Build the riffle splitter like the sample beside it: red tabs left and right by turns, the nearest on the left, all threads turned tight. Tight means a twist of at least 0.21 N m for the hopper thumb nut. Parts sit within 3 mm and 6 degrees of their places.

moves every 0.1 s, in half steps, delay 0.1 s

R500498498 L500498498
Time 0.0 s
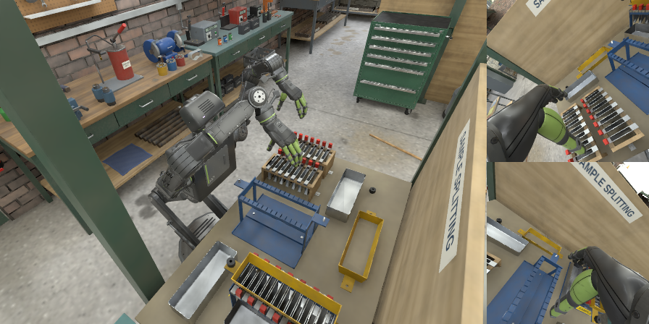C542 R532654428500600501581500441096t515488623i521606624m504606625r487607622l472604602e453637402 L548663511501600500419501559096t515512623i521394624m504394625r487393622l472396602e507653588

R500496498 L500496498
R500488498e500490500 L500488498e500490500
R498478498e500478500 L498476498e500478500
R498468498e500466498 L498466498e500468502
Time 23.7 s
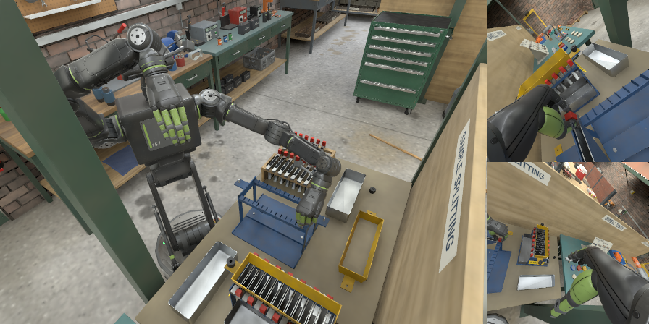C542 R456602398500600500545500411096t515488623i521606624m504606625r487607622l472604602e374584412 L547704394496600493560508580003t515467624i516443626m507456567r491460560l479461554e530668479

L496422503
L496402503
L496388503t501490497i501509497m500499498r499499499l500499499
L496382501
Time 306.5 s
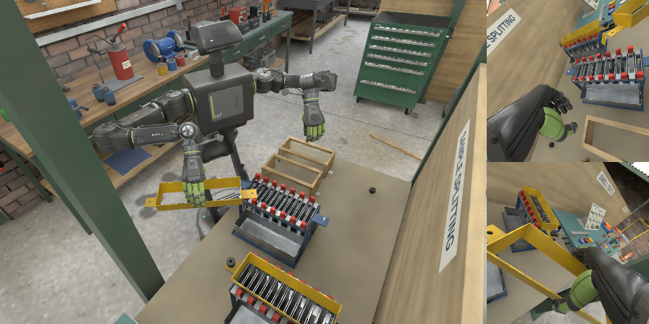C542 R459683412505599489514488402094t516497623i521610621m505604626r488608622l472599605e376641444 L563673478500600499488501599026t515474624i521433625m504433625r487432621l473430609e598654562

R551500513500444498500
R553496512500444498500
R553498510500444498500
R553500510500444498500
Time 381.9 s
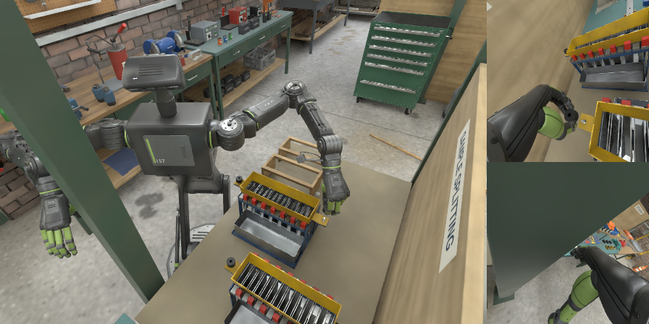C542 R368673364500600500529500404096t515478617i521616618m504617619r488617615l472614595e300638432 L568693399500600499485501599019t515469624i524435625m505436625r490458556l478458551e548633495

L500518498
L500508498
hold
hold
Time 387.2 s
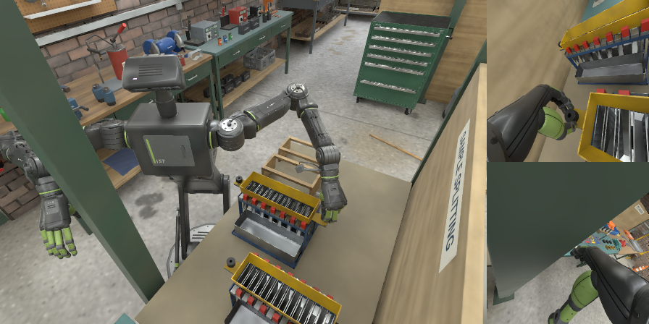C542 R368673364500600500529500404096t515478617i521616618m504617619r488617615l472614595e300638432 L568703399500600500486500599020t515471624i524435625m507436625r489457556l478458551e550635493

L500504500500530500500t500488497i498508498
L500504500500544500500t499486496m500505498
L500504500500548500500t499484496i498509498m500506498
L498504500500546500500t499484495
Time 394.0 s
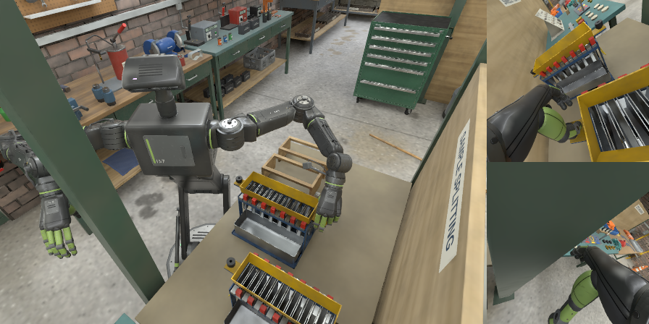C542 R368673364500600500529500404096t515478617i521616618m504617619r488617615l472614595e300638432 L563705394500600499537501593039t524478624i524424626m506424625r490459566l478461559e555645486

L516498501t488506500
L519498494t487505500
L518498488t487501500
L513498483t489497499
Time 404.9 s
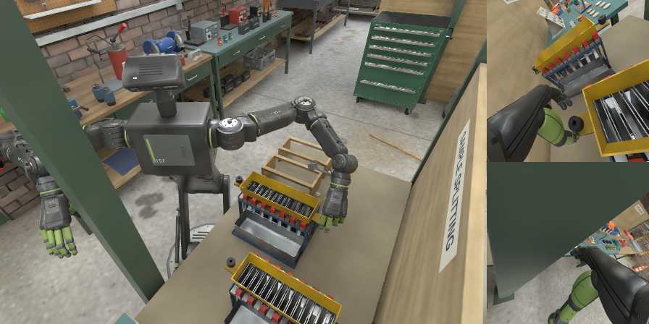C542 R368673364500600500529500404096t515478617i521616618m504617619r488617615l472614595e300638432 L568705393500600499537501593050t512488624i524424626m506424625r490459566l478461559e556645484

Lt502487499
Lt503486499
Lt506489499
Lt507490499
L489496494t508490499
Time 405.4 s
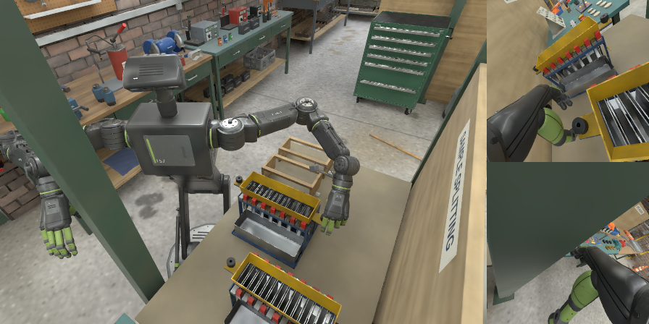C542 R368673364500600500529500404096t515478617i521616618m504617619r488617615l472614595e300638432 L569706391500600499537501593045t510484624i524424626m506424625r490459566l478461559e557645482

L483496487t508490499
L477496486t509490500
L470496489t511488500e500506502
L470496491t513486499e500508500
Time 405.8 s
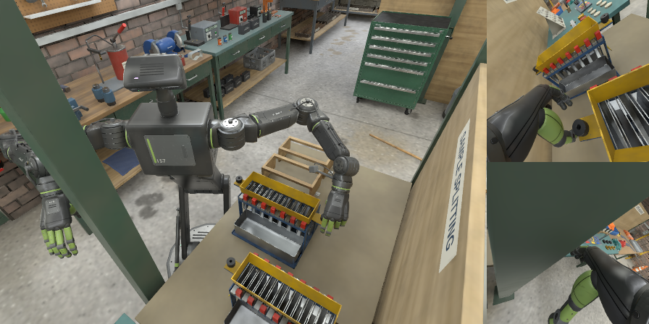C542 R368673364500600500529500404096t515478617i521616618m504617619r488617615l472614595e300638432 L568706390500600499537501593047t508486624i524424626m506424625r490459566l478461559e557645482

Lt517483499
Lt519481499
Lt521479499
Lt522478498
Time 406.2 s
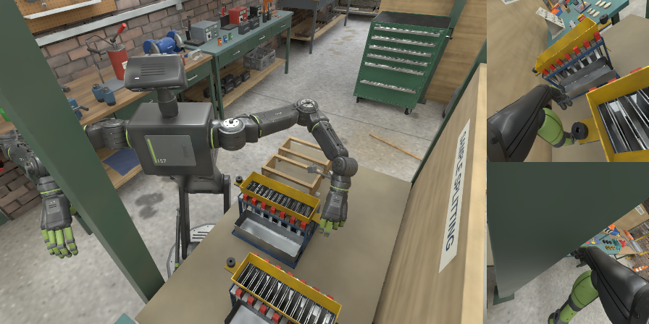C542 R369673364500600500529500404096t515478617i521616618m504617619r488617615l472614595e300638433 L567706390501600499538501593050t505489624i524424626m506424625r490459566l478461559e557646482

L497496496t524477497
L520496500t525476497
L522492500t522477496
L511482494
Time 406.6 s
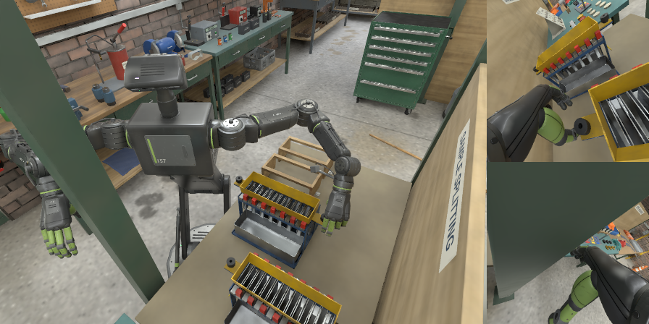C542 R368673364500600500529500404096t515478617i521616618m504617619r488617615l472614595e300638433 L570705390500600499538501593043t517482624i524424626m506424625r490459566l478461559e557646481

L499474494
L492472500t506494498
L495478517t495508502
L498488533t487516504
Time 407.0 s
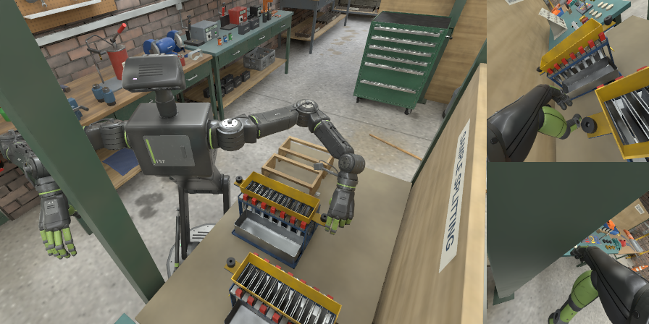C542 R367673364500600500528500404096t515478617i521616618m504617619r488617615l472614595e300638432 L571701389500600499537501593026t531465621i524424626m506424625r490459566l478461559e558646481

L489496541t486516503
L477504541t490511502
L481514528500478500500t495505500
L492522510500450500500
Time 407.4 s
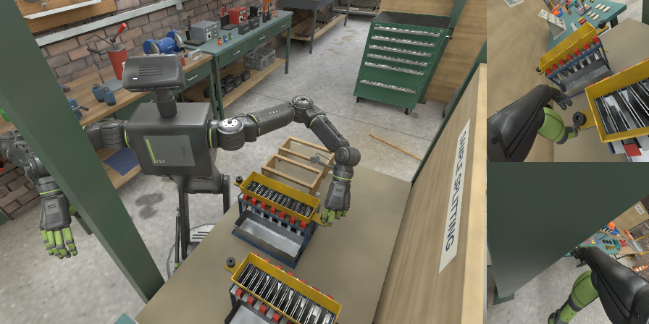C542 R368673364500600500529500404096t515478617i521616618m504617619r488617615l472614595e300638432 L569700397500600499537501593042t517481624i524424626m506424625r490459566l478461559e554645488

L496524499500438500500
L498524498500440500500e490456510
L500516498500458500500
L500504498
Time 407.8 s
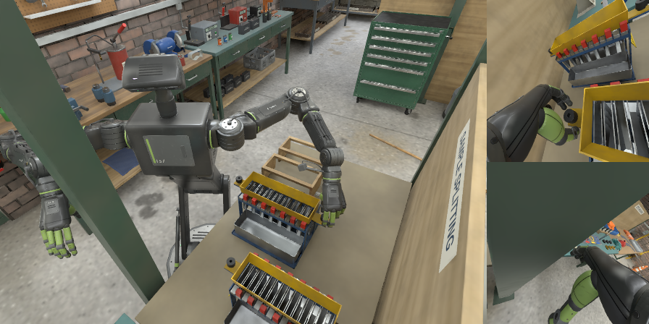C542 R368673364500600500529500404096t515478617i521616618m504617619r488617615l472614595e300638432 L568706399500600499497501600044t515483624i524424626m506424625r490459566l478461559e550638493

hold
hold
Lt500495500i500506500m500505500
hold
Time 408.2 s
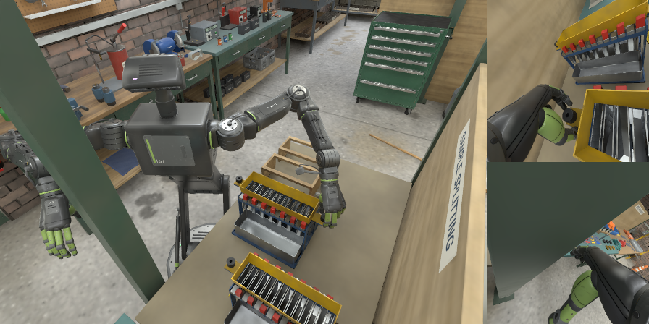C542 R368673364500600500529500404096t515478617i521616618m504617619r488617615l472614595e300638432 L568707398500600499489501599044t515483624i524424626m506424625r490459566l478461559e550636492

Lt500495500i500506500m500505500
Lt500496500i500506500m500505500
Lt500496500i500506500m500505500
Li500506500m500505500
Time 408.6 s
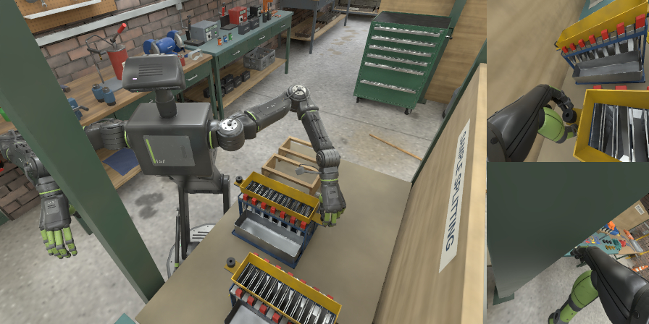C542 R368673364500600500529500404096t515478617i521616618m504617619r488617615l472614595e300638432 L568707398500600499489501599030t515477624i524432626m506431625r490459566l478461559e550636493

Lt500496500i500506500m500505500
Lt500496500i500501500m500505500
Lt500496500m500505500
Lt500498499i499504499m500502499
Lt501481494i498514496m500509496r500500498l501499499
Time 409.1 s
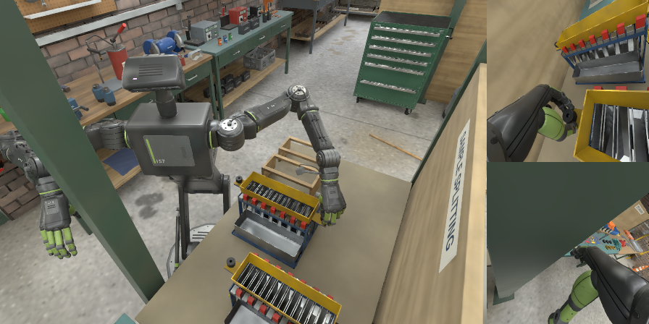C542 R368673364500600500529500404096t515478617i521616618m504617619r488617615l472614595e300638432 L568707398500600499489501599022t515473624i524436626m506436626r490459566l478461559e550636492

Lt503469487i497519493m500515492r500500497l501500497
hold
Lt503469487i496518493m499515493r500500497l501500497
Lt503466485i496520492m499516492r500500497l501499497
Lt504463483i496522491m499518491
Lr500500497l500500498
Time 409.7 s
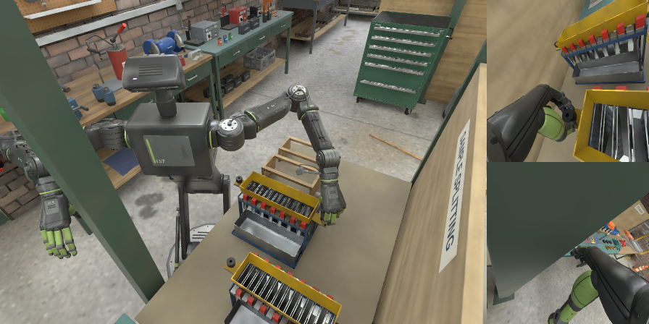C542 R368673364500600500529500404096t515478617i521616618m504617619r488617615l472614595e300638432 L568707398500600499489501599018t515471624i524438625m506437625r490459561l479460555e550636492

L498498500500506500500t505461480i496523490m499520490l500500498
L496498501500528500500t505459479i495524490r500499497l500500498
L496498501500548500500r500499497l500499498
L494498501500562500500i492522490m496521489
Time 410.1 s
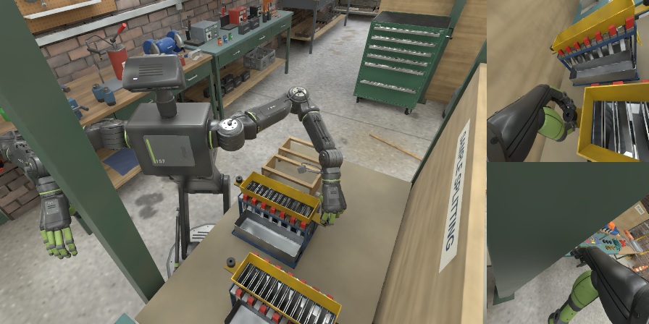C542 R368673364500600500529500404096t515478617i521616618m504617619r488617615l472614595e300638432 L569707398500600499503501600017t516470624i530441625m509437625r490459558l479460553e551638492

L493498503500566500500i490520491r500499498l500499499
L494498503500564500500
L498498498500560500500t506461480i490515493m503522489r500499499l500499499
L499496496500554500500
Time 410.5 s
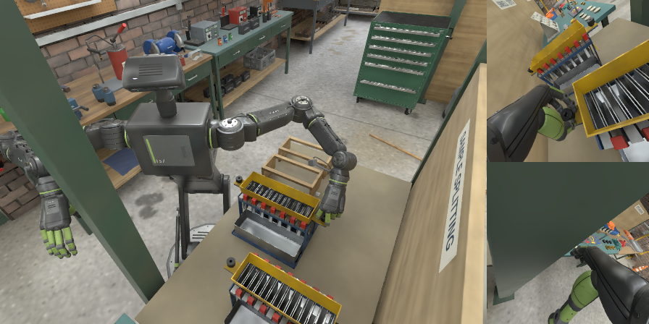C542 R368673364500600500529500404096t515478617i521616618m504617619r488617615l472614595e300638432 L568707399500600499547500588010t517466623i530446623m499437624r490458556l478459551e554646488

L497496496500546500500t503464481i491516493m505523488r500499499
L499498496500538500500t502465481i493519491m500527485
L499498496500532500500
Lt500464481i492514493
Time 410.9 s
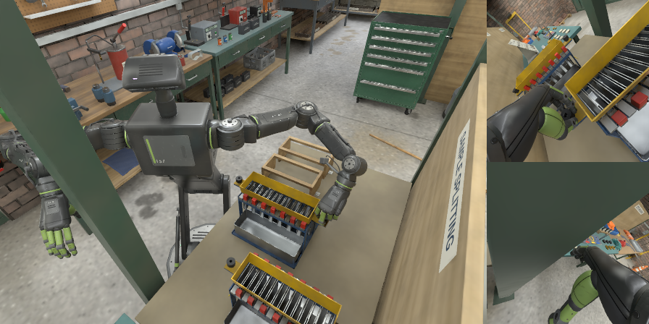C542 R368673364500600500529500404096t515478617i521616618m504617619r488617615l472614595e300638432 L568707399500600499573501568010t521466623i529447623m503436625r490457556l478458551e558648481

L498496498
Lt497464481
hold
Lt497476490i496511495m502518492
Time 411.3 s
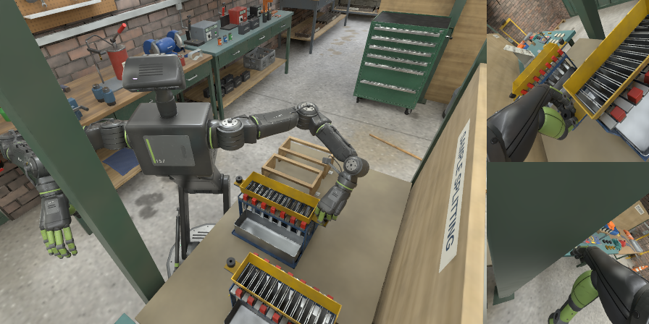C542 R368673364500600500529500404096t515478617i521616618m504617619r488617615l472614595e300638432 L568707399500600499576501565011t521466623i525444624m503436625r490457556l478458550e558649479

Lt499494498i499503499m501504498
Lt501502500i501499500m500499500
Lt501503500i501497500m500497500
Lt500507500i501491500m500494500r500500501l500500501
Lt496513500i500482500m501487499r500502504l500501503
Lt493515501i497481500m503490500r500503505l501503504
